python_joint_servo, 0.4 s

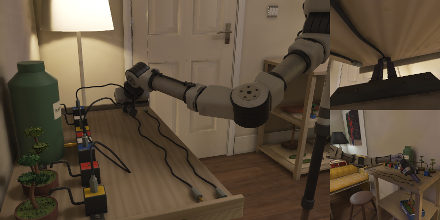R joints -45 61 80 88 -83 -58 -146, 852 -141 16, 29 -65 -70, 92 40 1, 12. Torso joints 630. Base. Camera 669 924 361, 4 -95 -31, -100 -4 0
arm.servo_j([-0.793, 1.063, 1.397, 1.543, -1.454, -1.019, -2.553])
arm.gripper.move(0.012)
torso.move(0.630)
base.move(0.000, 0.000, 0.000)

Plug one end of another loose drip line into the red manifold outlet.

arm.servo_j([-0.795, 1.118, 1.385, 1.564, -1.477, -1.061, -2.558])
arm.gripper.move(0.000)
